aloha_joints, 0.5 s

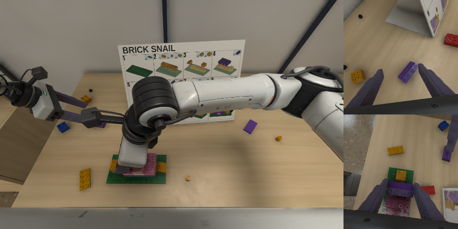R joints 75 8 -85 115 -109 74 16, 288 137 117, 0 43 -90, 100 0 0, 62. L joints 59 78 -73 103 -81 51 -35, 479 322 64, 31 -42 -85, -79 -61 1, 86. Torso joints 323. Base. Head 0 54. Camera 143 0 522, 58 0 -81, 0 -100 0
[1.035, 1.353, -1.282, 1.802, -1.418, 0.896, -0.606, 0.67, 1.305, 0.143, -1.481, 2.015, -1.909, 1.299, 0.282, 0.49, 0.323, 0.000, 0.000, 0.000, 0.000, 0.949]

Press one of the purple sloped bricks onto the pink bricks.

[1.163, 1.270, -1.372, 1.918, -1.760, 1.061, 0.058, 0.67, 1.305, 0.143, -1.481, 2.016, -1.909, 1.299, 0.282, 0.41, 0.323, 0.000, 0.000, 0.000, 0.000, 0.949]
